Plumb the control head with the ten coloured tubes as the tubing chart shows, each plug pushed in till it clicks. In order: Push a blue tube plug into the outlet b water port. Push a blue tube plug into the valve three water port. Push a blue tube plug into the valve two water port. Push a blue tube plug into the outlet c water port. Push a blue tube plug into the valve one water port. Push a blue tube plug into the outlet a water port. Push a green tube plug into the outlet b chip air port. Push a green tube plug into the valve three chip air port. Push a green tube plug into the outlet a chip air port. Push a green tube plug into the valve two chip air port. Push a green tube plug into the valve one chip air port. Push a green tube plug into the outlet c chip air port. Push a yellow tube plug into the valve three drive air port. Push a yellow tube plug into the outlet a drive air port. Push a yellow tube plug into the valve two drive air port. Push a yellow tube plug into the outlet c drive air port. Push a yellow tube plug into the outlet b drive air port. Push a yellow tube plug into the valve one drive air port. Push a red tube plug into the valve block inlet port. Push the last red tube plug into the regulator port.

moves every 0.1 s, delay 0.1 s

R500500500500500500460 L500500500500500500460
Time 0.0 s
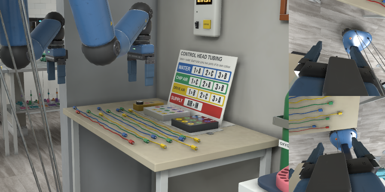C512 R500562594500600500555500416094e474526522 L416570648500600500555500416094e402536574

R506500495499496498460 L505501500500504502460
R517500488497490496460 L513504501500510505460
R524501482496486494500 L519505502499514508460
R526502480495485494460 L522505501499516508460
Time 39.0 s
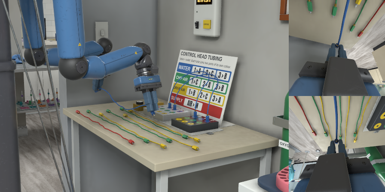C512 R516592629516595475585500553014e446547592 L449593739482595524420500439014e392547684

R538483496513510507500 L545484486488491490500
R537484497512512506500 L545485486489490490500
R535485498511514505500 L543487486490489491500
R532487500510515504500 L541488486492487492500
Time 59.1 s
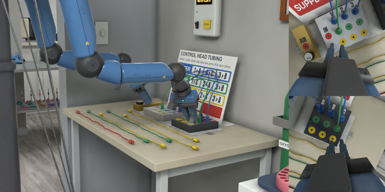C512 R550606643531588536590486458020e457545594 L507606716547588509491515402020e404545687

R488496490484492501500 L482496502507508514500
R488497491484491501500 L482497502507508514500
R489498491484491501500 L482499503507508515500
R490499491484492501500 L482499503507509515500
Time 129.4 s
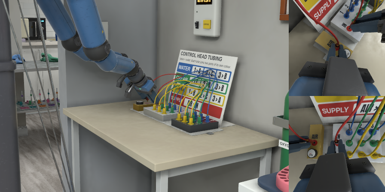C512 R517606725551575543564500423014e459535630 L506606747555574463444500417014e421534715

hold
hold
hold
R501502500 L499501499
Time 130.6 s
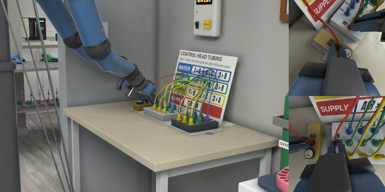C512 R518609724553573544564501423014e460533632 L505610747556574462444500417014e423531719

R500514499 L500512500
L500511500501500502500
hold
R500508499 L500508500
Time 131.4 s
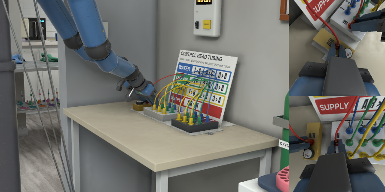C512 R518610724551574543564501423014e459534631 L505610747555574462444499417014e423532717

hold
hold
R500500500 L499500500
R500502500500500500512 L499501500500500500510
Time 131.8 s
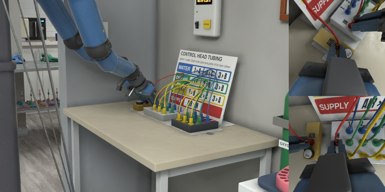C512 R518610724551574543564501423014e460534631 L505610747555575462444500417014e423532717

L499502500500500500507
hold
hold
hold
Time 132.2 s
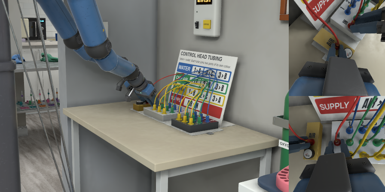C512 R518610724551574543564501423025e460534632 L505610747555574462444500417020e423532718

hold
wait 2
R493498493 L492498505
R486494487 L484494509
R482487486 L480486507
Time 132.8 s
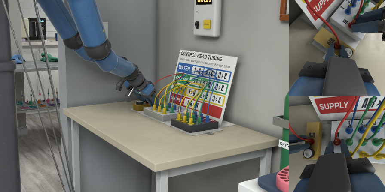C512 R516610722551575543564501423026e457537627 L503610749555575463444500417021e420533717

R482481487 L479480501
R479477487 L478476492
R477476487 L477475486
R478477488 L478477484
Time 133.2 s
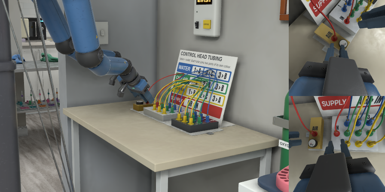C512 R507601717551574543564501423026e451542616 L493601748555575463444500417021e410540708

R480479489 L481480484
R484483492 L485484486
R488488494 L489488489
R494493497 L495494494
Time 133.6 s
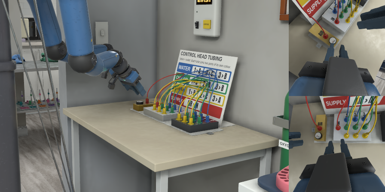C512 R499592712551574543564501423026e447544609 L486592742555575463444500417021e403543701

L499498498
hold
hold
R500500500
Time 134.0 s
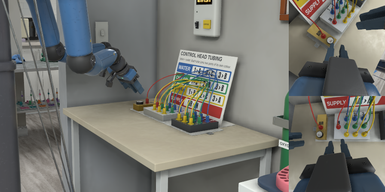C512 R498591712551574543564501423026e447544609 L485591741555575462444500417021e403544700

hold
hold
hold
hold
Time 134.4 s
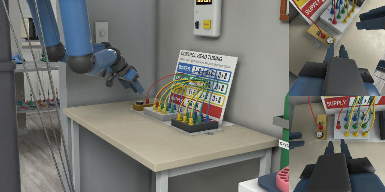C512 R498591712551574543564501423026e447544609 L485591741555575462444500417021e403544700

hold
hold
hold
hold
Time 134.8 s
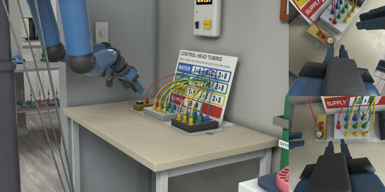C512 R498591712551574543564501423026e447544609 L485591741555575462444500417021e403544700

hold
hold
hold
hold
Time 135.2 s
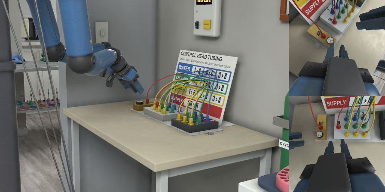C512 R498591712551574543564501423026e447544609 L485591741555575462444500417021e403544700

done
